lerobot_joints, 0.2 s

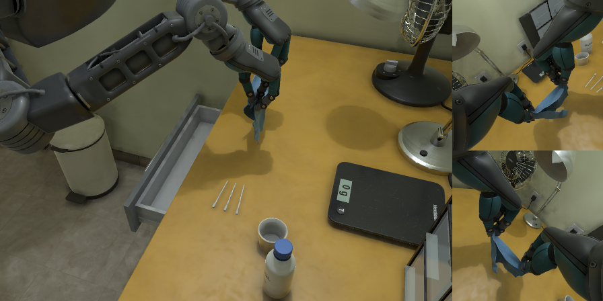R joints 72 33 -58 94 63 -78 25, 610 -80 1061, -3 5 -100, 87 49 -1, 0, tips 15 39 125, 21 52 126, 3 52 125, -12 47 122. L joints 65 18 -53 99 36 -98 54, 584 23 1062, 0 -5 -100, -100 5 0, 0, tips 15 -39 126, 22 -52 126, 4 -51 125, -12 -47 121. Torso joints 330. Base. Camera 865 -679 1561, -34 62 -71, 88 48 0
{"right_j1.pos": 71.6, "right_j2.pos": 32.9, "right_j3.pos": -57.8, "right_j4.pos": 94.5, "right_j5.pos": 62.9, "right_j6.pos": -77.6, "right_j7.pos": 24.7, "right_grip.pos": 0, "right_thumb_x.pos": 14.9, "right_thumb_y.pos": 39.1, "right_thumb_z.pos": 125.2, "right_index_x.pos": 21.1, "right_index_y.pos": 52.3, "right_index_z.pos": 126.2, "right_middle_x.pos": 3.3, "right_middle_y.pos": 51.6, "right_middle_z.pos": 125.2, "right_ring_x.pos": -12.3, "right_ring_y.pos": 46.8, "right_ring_z.pos": 122.1, "left_j1.pos": 65.2, "left_j2.pos": 18.4, "left_j3.pos": -52.7, "left_j4.pos": 99.4, "left_j5.pos": 36.2, "left_j6.pos": -98.1, "left_j7.pos": 54.3, "left_grip.pos": 0, "left_thumb_x.pos": 15.2, "left_thumb_y.pos": -39.0, "left_thumb_z.pos": 125.6, "left_index_x.pos": 22.2, "left_index_y.pos": -51.6, "left_index_z.pos": 126.0, "left_middle_x.pos": 4.4, "left_middle_y.pos": -50.7, "left_middle_z.pos": 125.4, "left_ring_x.pos": -12.4, "left_ring_y.pos": -47.1, "left_ring_z.pos": 121.4, "t1.pos": 330.5, "forward.pos": 0.0, "left.pos": 0.0, "turn_left.pos": 0.0}

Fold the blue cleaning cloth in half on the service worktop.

{"right_j1.pos": 72.3, "right_j2.pos": 33.0, "right_j3.pos": -57.3, "right_j4.pos": 94.6, "right_j5.pos": 63.5, "right_j6.pos": -78.4, "right_j7.pos": 24.6, "right_grip.pos": 0, "right_thumb_x.pos": 15.9, "right_thumb_y.pos": 53.8, "right_thumb_z.pos": 120.3, "right_index_x.pos": 20.2, "right_index_y.pos": 44.0, "right_index_z.pos": 123.0, "right_middle_x.pos": 3.8, "right_middle_y.pos": 48.2, "right_middle_z.pos": 123.6, "right_ring_x.pos": -12.3, "right_ring_y.pos": 47.6, "right_ring_z.pos": 122.0, "left_j1.pos": 66.4, "left_j2.pos": 18.4, "left_j3.pos": -52.6, "left_j4.pos": 99.3, "left_j5.pos": 37.2, "left_j6.pos": -98.9, "left_j7.pos": 54.4, "left_grip.pos": 0, "left_thumb_x.pos": 16.3, "left_thumb_y.pos": -53.9, "left_thumb_z.pos": 120.5, "left_index_x.pos": 20.3, "left_index_y.pos": -40.8, "left_index_z.pos": 122.7, "left_middle_x.pos": 4.6, "left_middle_y.pos": -48.1, "left_middle_z.pos": 123.3, "left_ring_x.pos": -12.3, "left_ring_y.pos": -47.3, "left_ring_z.pos": 121.1, "t1.pos": 332.6, "forward.pos": 0.0, "left.pos": 0.0, "turn_left.pos": 0.0}
